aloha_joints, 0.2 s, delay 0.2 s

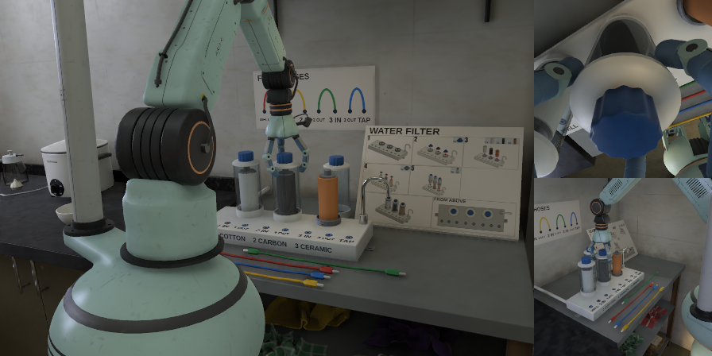R joints -25 33 94 -3 48 157, 487 229 189, 2 0 -100, -63 -77 -1, 72, tips 0 -43 145, 45 9 146, -28 35 145. Torso joints 318. Base. Camera -372 -605 495, 66 70 -27, 71 -70 -6
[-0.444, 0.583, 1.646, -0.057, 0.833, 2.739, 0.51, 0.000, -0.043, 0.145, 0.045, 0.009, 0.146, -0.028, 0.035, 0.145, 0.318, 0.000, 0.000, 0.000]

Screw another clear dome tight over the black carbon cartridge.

[-0.447, 0.579, 1.649, -0.063, 0.833, 2.806, 0.41, 0.000, -0.036, 0.144, 0.029, 0.011, 0.145, -0.018, 0.022, 0.143, 0.318, 0.000, 0.000, 0.001]
